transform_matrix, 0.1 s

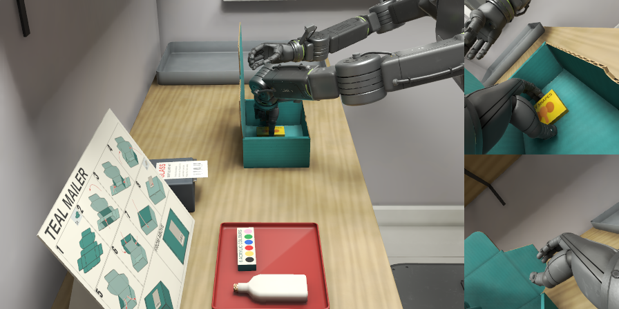R 584 -180 173, 47 87 -14, 88 -46 10, 27, tips 13 20 104, 18 59 105, 4 59 105, -10 60 103, -24 61 92. L 552 -58 16, 0 0 -100, -1 100 0, 54, tips 13 -7 104, 19 -74 105, 5 -74 105, -9 -36 47, -18 -35 43. Camera 570 1424 719, 5 -88 -46, -100 -5 -3
right matrix: -0.025 0.883 0.469 0.584 0.172 -0.459 0.872 -0.180 0.985 0.103 -0.140 0.173; gripper: 0.027; thumb: 0.013 0.020 0.104; index: 0.018 0.059 0.105; middle: 0.004 0.059 0.105; ring: -0.010 0.060 0.103; little: -0.024 0.061 0.092
left matrix: -1.000 -0.009 0.004 0.552 -0.009 1.000 0.004 -0.058 -0.004 0.004 -1.000 0.016; gripper: 0.054; thumb: 0.013 -0.007 0.104; index: 0.019 -0.074 0.105; middle: 0.005 -0.074 0.105; ring: -0.009 -0.036 0.047; little: -0.018 -0.035 0.043

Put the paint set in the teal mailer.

right matrix: -0.026 0.882 0.470 0.584 0.173 -0.459 0.872 -0.180 0.985 0.104 -0.141 0.173; thumb: 0.013 0.019 0.105; index: 0.018 0.060 0.105; ring: -0.010 0.059 0.103; little: -0.024 0.062 0.092
left matrix: -1.000 -0.009 0.004 0.549 -0.009 1.000 0.003 -0.057 -0.004 0.003 -1.000 0.051; gripper: 0.056; thumb: 0.013 -0.005 0.104; ring: -0.009 -0.035 0.050; little: -0.018 -0.035 0.045
